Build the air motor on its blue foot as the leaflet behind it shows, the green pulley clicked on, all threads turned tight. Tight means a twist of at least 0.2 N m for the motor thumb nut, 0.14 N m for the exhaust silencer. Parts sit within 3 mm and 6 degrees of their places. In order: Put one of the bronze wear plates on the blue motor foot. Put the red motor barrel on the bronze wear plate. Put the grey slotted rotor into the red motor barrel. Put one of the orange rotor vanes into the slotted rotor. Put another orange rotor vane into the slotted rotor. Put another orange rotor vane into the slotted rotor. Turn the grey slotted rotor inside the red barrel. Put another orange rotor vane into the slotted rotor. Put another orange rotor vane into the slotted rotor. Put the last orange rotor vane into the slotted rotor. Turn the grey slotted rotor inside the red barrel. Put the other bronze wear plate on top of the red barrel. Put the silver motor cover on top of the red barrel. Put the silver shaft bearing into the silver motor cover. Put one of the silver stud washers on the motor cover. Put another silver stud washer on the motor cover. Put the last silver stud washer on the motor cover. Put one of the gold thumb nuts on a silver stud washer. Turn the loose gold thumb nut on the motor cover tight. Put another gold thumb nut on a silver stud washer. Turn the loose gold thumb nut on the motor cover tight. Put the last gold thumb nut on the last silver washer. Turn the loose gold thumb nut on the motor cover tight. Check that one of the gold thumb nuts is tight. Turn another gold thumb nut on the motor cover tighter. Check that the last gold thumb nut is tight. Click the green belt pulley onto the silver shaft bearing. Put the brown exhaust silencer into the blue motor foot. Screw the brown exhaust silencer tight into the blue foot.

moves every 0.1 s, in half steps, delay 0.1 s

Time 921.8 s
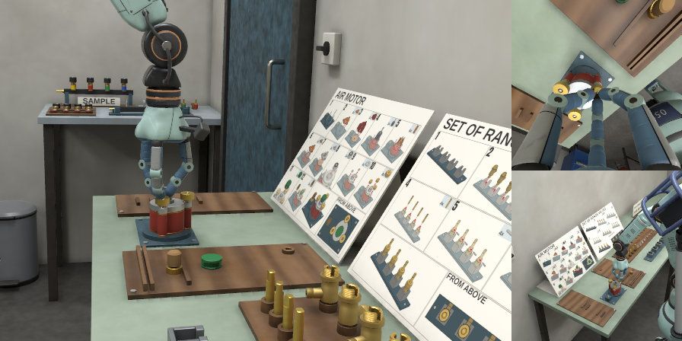C513 R462570511500600500409500460008t500488646i511506647m491506647e408441498

R500500500500456500500i503503502m495499502
R500502500500414500500
R499502498500392500500i499498499m498500500
R499502498500388500500i497497498m499502500
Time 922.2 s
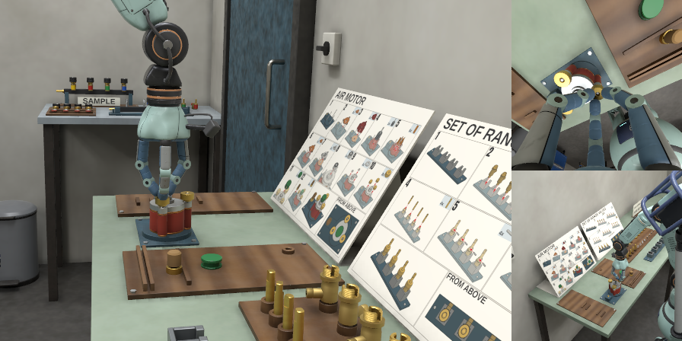C513 R462570511500600500434500425012t500488646i513509649m487504648e408441497

R499502498500386500500m500503500
R500502500500386500500m501503500
R500500500500390500500
R500500500500388500500m502501499
